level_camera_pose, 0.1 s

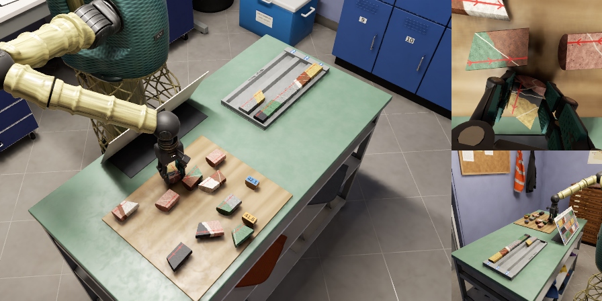R -183 1161 866, -1 100 -1, -83 -1 -56, 47. Base. Camera 1210, 0 77 64, 100 0 0
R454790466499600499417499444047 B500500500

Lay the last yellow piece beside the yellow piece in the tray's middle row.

R454783467499600499417499444039
